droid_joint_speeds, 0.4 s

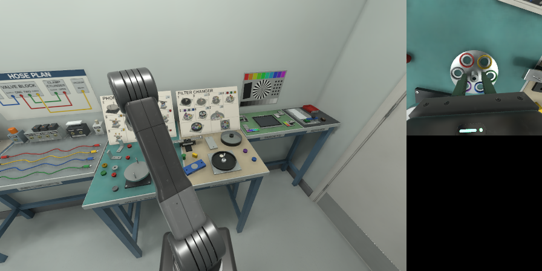R joints -29 48 76 0 55 2, 578 213 25, 0 0 -100, 45 -89 0, 33. Torso joints 446. Base. Camera -82 -5 648, 79 -6 -62, -8 -100 0

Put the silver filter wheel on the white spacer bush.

[0.00, 0.00, 0.00, 0.00, 0.00, 0.00, 1.00, 0.000, 0.000, 0.000, 0.000]
